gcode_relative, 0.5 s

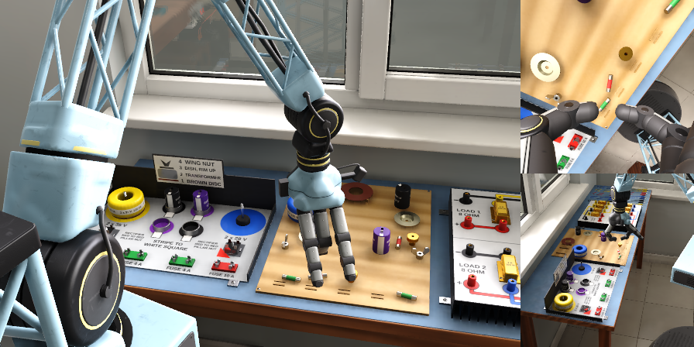R 578 -98 92, 0 0 -100, -74 -67 0, 21, tips 0 -24 158, 30 125 157, 0 21 160, -30 125 157. Base. Camera -294 -512 841, 73 44 -52, 49 -87 -4

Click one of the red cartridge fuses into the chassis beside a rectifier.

G91 G1 X1.2 Y-9.3 Z-3.9 A0.1 B-0.1 C-5.7 S20.7
